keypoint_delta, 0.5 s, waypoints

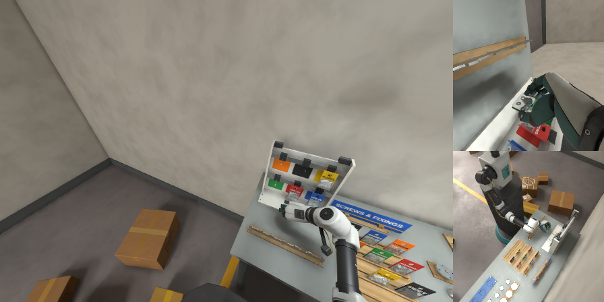R 305 662 396, 29 75 60, -95 18 24, 40, tips 15 17 124, 21 68 124, 4 77 126, -12 73 121, -28 70 109. Base. Camera 751, 0 60 80, 100 0 0

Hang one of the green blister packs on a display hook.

R432493600487504503515498496t498511498i500500500m500492498r500498499l500500500 B500500500
